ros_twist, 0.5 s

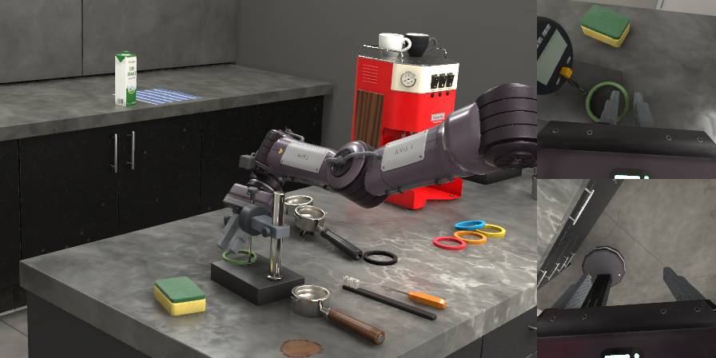R 443 -319 362, 0 0 -100, 0 -100 0, 110. L 501 615 55, -49 47 -73, 70 72 -1, 22. Camera -1127 621 637, 96 -4 -26, -3 -100 5

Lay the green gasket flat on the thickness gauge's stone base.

right_twist: {linear: {x: 0.000, y: 0.001, z: 0.000}, angular: {x: 0.00, y: 0.00, z: 0.00}}
right_gripper: {position: 0.110}
left_twist: {linear: {x: 0.061, y: -0.036, z: 0.104}, angular: {x: 0.00, y: 0.00, z: 0.00}}
left_gripper: {position: 0.022}
